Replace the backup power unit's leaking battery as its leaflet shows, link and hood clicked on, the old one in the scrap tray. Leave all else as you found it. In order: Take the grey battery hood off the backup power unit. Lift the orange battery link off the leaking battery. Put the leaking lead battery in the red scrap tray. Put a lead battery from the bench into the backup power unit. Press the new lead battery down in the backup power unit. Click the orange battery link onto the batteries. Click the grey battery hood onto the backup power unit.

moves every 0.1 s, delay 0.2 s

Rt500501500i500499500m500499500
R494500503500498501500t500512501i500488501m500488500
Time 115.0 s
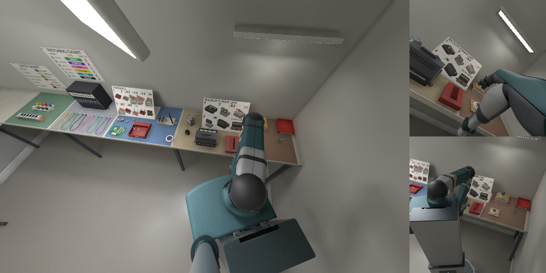C557 R549725344511588545529454584096t515488623i521606624m504606625e557629355

R484500507499494503500t500511501i500486501
R474501510498491504500t500514501i500487500m500488500
R466501511497488505500t500513500i500488500m500488500
R459500509497486505500t500512500i500488500m500488500
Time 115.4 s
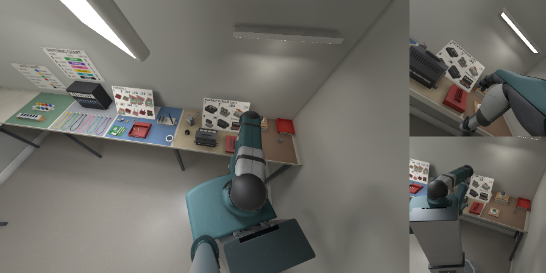C557 R544726346506589545526455586081t515499624i521593625m504596625e553628357

R455500506497485505500t500512500i500488500m500488500
R452501503496485505500t500511500i500495500m500488500
R450501500495484505500t500503500i500495500m500495500
R449501497495484505500t500502500i500496500m500495500
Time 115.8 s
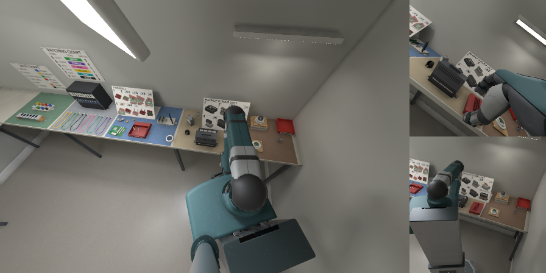C557 R526726349490591540510461591052t515513625i521578625m504581625e534623360

R449501495495484505500t500499500i500499500m500499500
R449501493495485504500t501513498i500493499m500495499
R448501492494485503500t500501500i500499500m500499500
R448500491494486503500t501513498i500491499m500495499
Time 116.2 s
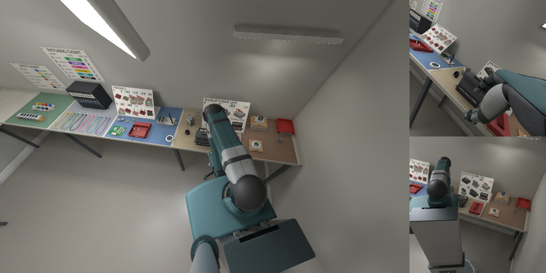C557 R504727347476593529490468594044t515517625i521575625m504575625e510617357

R448500490494487503500t499497500i500503500m500501500
R449501490493487502500i500503500
R448501489493488502500t499494501
R448501489493489502500
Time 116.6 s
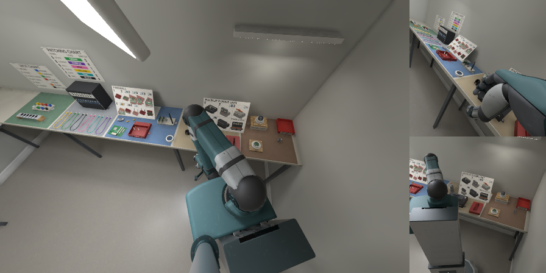C557 R481727343467593514471476593033t516524624i521571625m504573625e489609347

R449501489493490501500
R449500488493491501500
R450500488493492500500
R455501489494494500500
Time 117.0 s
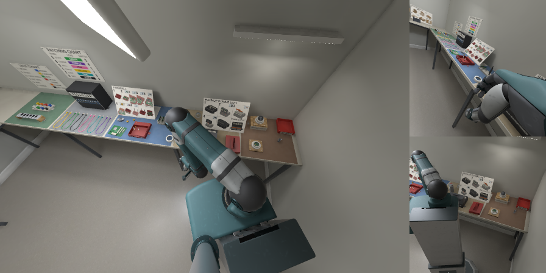C557 R459728338465594499457485589040t515520624i521574625m504574625e474601335

R464501491495496500500
R475500489496497500500
R484500487497497500500
R489500487497498500500
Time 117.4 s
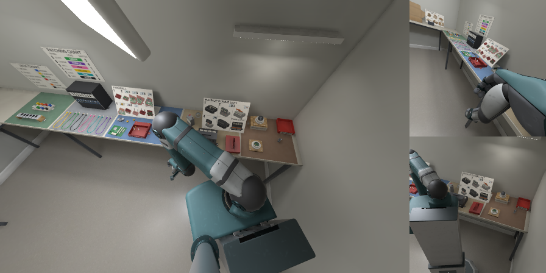C557 R441728333465593488450492586040t515520624i521574625m504574625e467596325

R489500489497498499500
R488500493
R488501496498499500500
R491500498
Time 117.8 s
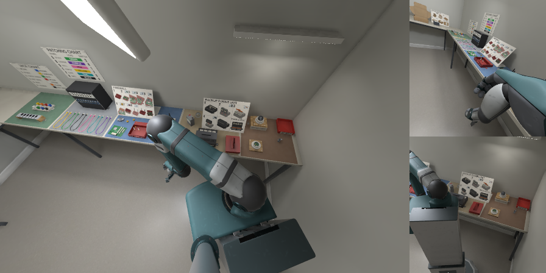C557 R435729328467593483447497585040t515520624i521574625m504574625e464594320

hold
hold
hold
hold
hold
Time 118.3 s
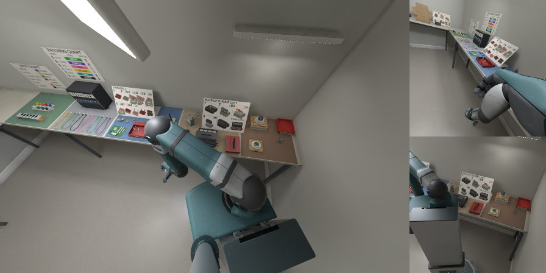C557 R432729327467592481447498585040t515520624i521574625m504574625e463594318

hold
Re501499499
hold
Re502499499
Re503499499
Re503499498
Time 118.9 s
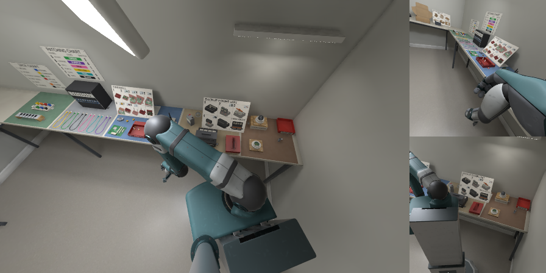C557 R432727327467592481447498585040t515520624i521574625m504574625e463592318

R500499500e504498498
Re504499498
R500499500e504499497
Re505499497
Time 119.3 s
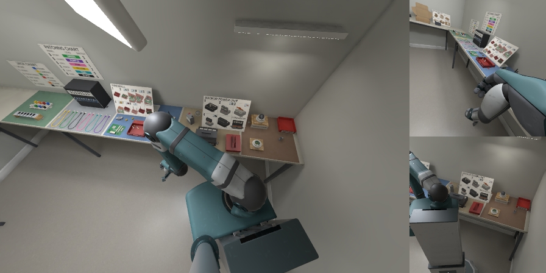C557 R432722327467592482447498585040t515520624i521574625m504574625e464587317

Re506499496
Re506499496
Re507499496
Re508499495
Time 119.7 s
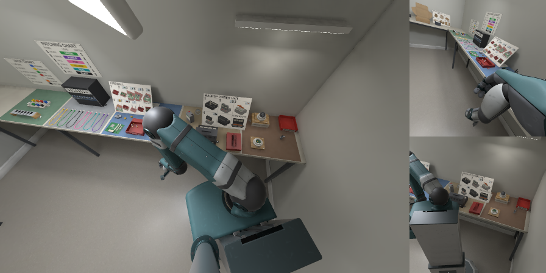C557 R432715327467592482447498585040t515520624i521574625m504574625e466580316

Re509499494
Re510499494
Re510500493
Re511500493
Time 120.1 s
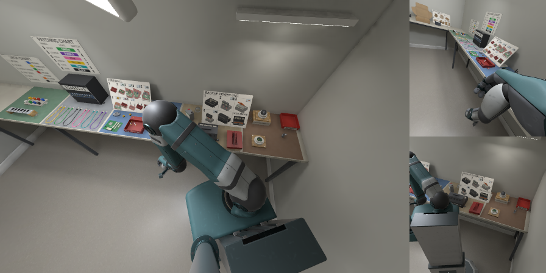C557 R432707327467592481447498585040t515520624i521574625m504574625e470572314

Re512500492
Re513501492
Re514501491
Re515501491
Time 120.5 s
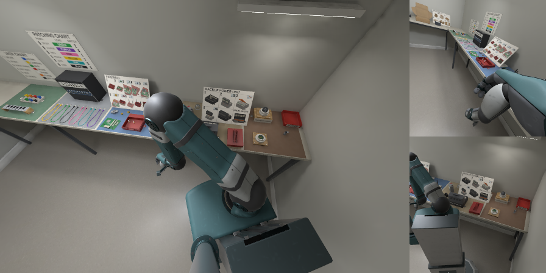C557 R432698327467592482447498585040t515520624i521574625m504574625e475563310

Re515502490
Re515503490
Re516503490
Re516504490
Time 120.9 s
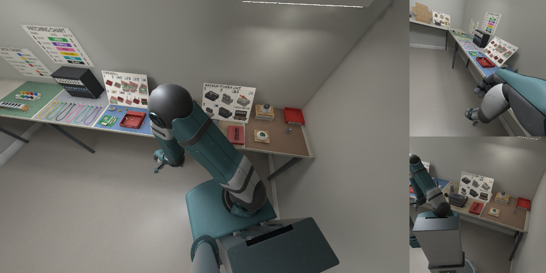C557 R432688327467592482447498585040t515520624i521574625m504574625e481555307

Re516504490
Re516505490
Re517506490
Re517507489
